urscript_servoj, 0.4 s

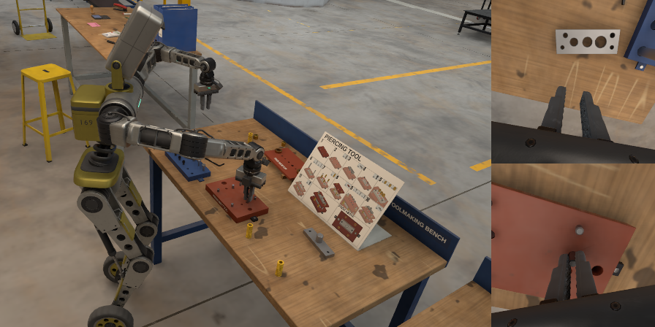R joints 94 26 -116 67 -77 70 -19, 551 -186 53, 0 -1 -100, 84 -54 1, 9. L joints 128 76 -123 113 -81 90 -26, 376 360 190, 0 0 -100, -87 -50 0, 21. Torso joints 416. Base. Camera 322 -1542 1032, 13 85 -51, 99 -9 10
servoj([1.6351, 0.4463, -2.0225, 1.1668, -1.3503, 1.2176, -0.3344]) # right
rq_move(235) # right
servoj([2.2326, 1.3231, -2.1553, 1.9705, -1.4083, 1.5657, -0.4499]) # left
rq_move(207) # left
set_torso([0.416])
set_base([0.000, 0.000, 0.0000])

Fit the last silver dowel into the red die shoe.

servoj([1.6535, 0.4538, -2.0161, 1.1799, -1.3462, 1.2330, -0.3313]) # right
rq_move(255) # right
servoj([2.2318, 1.3222, -2.1555, 1.9698, -1.4082, 1.5653, -0.4500]) # left
set_base([0.000, 0.000, 0.0002])
